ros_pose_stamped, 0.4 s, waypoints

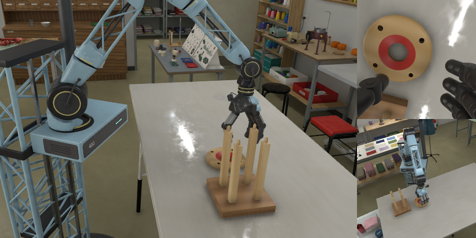R 659 236 1057, 2 -10 -99, 73 68 -5, 83, tips 0 -55 175, 30 52 178, 0 52 178, -30 52 178. Camera 777 -945 1683, -27 86 -43, 95 32 3
pose: {position: {x: 0.6594, y: 0.2359, z: 1.0568}, orientation: {x: 0.397, y: 0.916, z: -0.041, w: 0.031}}
gripper: {position: 0.0830}
thumb: {thumb_x: 0.0000, thumb_y: -0.0547, thumb_z: 0.1755}
index: {index_x: 0.0303, index_y: 0.0517, index_z: 0.1778}
middle: {middle_x: 0.0000, middle_y: 0.0517, middle_z: 0.1778}
ring: {ring_x: -0.0303, ring_y: 0.0520, ring_z: 0.1782}

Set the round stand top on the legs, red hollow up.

pose: {position: {x: 0.6591, y: 0.2444, z: 1.0413}, orientation: {x: 0.498, y: 0.867, z: 0.009, w: 0.008}}
gripper: {position: 0.0835}
thumb: {thumb_x: 0.0000, thumb_y: -0.0550, thumb_z: 0.1754}
index: {index_x: 0.0303, index_y: 0.0519, index_z: 0.1779}
middle: {middle_x: 0.0000, middle_y: 0.0519, middle_z: 0.1778}
ring: {ring_x: -0.0303, ring_y: 0.0523, ring_z: 0.1782}
